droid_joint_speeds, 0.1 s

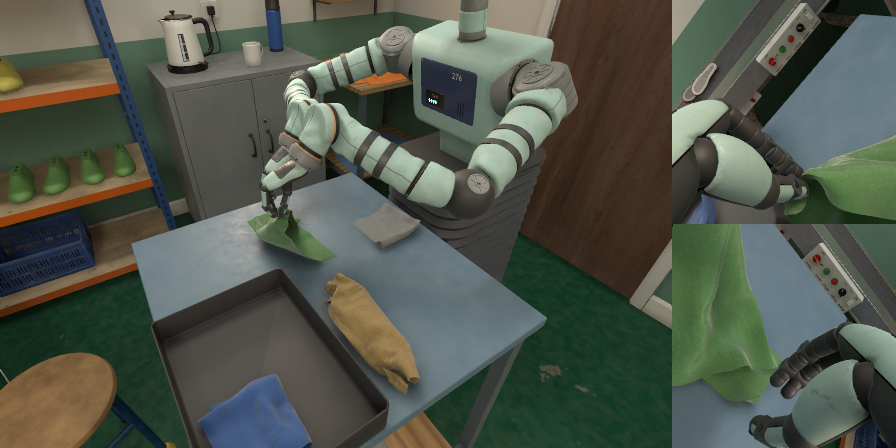R joints 67 46 -57 106 66 -95 94, 556 -103 60, 0 0 -100, 100 9 0, 26, tips 13 20 104, 17 58 105, 4 58 105. L joints 71 31 -40 89 64 -103 81, 633 73 134, 7 -1 -100, -99 7 -7, 0, tips 10 -32 105, 14 -45 106, 3 -42 105. Torso joints 201. Base. Camera 858 672 576, -41 -68 -60, -85 52 -1

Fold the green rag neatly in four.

[0.06, -0.18, -0.05, -0.04, -0.04, -0.07, 0.03, 0.73, -0.005, -0.010, 0.000, 0.005, 0.010, 0.000, 0.000, 0.014, 0.000, 0.00, 0.00, 0.00, 0.00, 0.00, 0.00, 0.00, 1.00, 0.000, 0.000, 0.000, 0.000, 0.000, 0.000, 0.000, 0.000, 0.000, 0.000, 0.000, 0.000, 0.00]
